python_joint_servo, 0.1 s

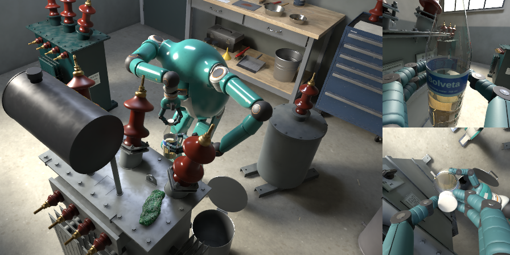R joints 126 7 -63 64 95 -102 -59, 415 192 1011, 0 0 -100, -81 58 0, 21, tips 0 -19 145, 12 19 147, -12 20 146. L joints 85 93 -116 120 -122 -53 -88, 413 200 888, 47 -88 0, -88 -47 0, 58, tips 0 40 145, 12 -36 146, -12 -36 146. Torso joints 414. Camera 1306 974 1996, -61 -45 -65, -63 77 6
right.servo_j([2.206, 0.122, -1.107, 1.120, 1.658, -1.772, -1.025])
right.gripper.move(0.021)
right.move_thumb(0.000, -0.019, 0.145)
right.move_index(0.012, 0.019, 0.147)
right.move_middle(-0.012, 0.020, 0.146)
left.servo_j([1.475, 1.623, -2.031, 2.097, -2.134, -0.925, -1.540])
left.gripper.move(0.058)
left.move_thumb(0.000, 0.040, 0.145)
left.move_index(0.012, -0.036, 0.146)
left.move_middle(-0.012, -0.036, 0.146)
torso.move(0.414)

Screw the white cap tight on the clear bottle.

right.servo_j([2.205, 0.122, -1.104, 1.125, 1.656, -1.774, -0.532])
right.gripper.move(0.006)
right.move_thumb(0.000, -0.002, 0.138)
right.move_index(0.012, 0.004, 0.142)
right.move_middle(-0.012, 0.008, 0.143)
left.servo_j([1.475, 1.624, -2.032, 2.098, -2.132, -0.925, -1.539])
left.gripper.move(0.044)
left.move_thumb(0.000, 0.016, 0.140)
left.move_index(0.012, -0.018, 0.143)
left.move_middle(-0.012, -0.018, 0.143)
